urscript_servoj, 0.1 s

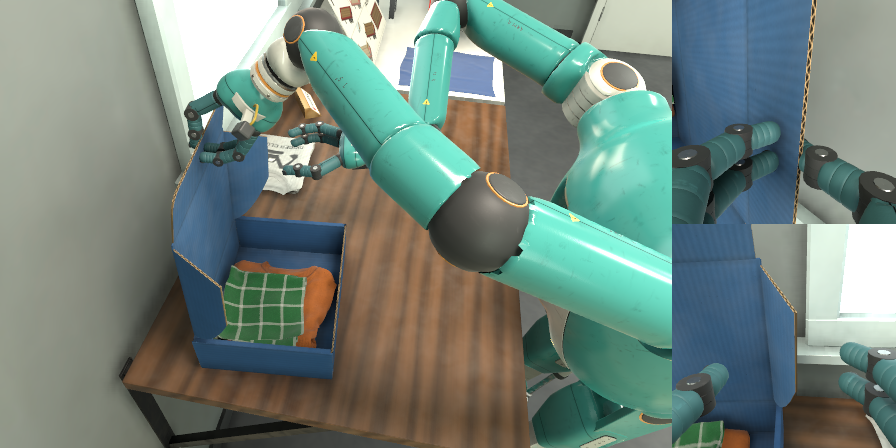R joints 113 66 -106 129 4 -80 -154, 595 -160 255, 98 1 -17, 1 -100 1, 77, tips 0 -48 145, 12 47 147, -12 47 147. L joints 128 33 -81 61 74 -75 -121, 700 -1 384, 70 0 -71, 71 0 70, 3, tips 0 10 144, 12 -11 146, -12 -11 146. Torso joints 446. Base. Camera 465 564 825, 5 -69 -72, -100 -8 1
servoj([1.9663, 1.1435, -1.8454, 2.2534, 0.0721, -1.4046, -2.6881]) # right
rq_move(98) # right
set_thumb([0.000, -0.048, 0.145]) # right
set_index([0.012, 0.047, 0.147]) # right
set_middle([-0.012, 0.047, 0.147]) # right
servoj([2.2410, 0.5710, -1.4208, 1.0664, 1.2977, -1.3062, -2.1045]) # left
rq_move(248) # left
set_thumb([0.000, 0.010, 0.144]) # left
set_index([0.012, -0.011, 0.146]) # left
set_middle([-0.012, -0.011, 0.146]) # left
set_torso([0.446])
set_base([0.000, 0.000, 0.0000])

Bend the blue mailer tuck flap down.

servoj([2.2402, 0.5840, -1.4227, 1.1036, 1.2868, -1.3080, -2.0779]) # left
rq_move(255) # left
set_thumb([0.000, -0.008, 0.135]) # left
set_index([0.012, 0.006, 0.138]) # left
set_middle([-0.012, 0.007, 0.137]) # left
set_base([0.000, 0.000, -0.0002])
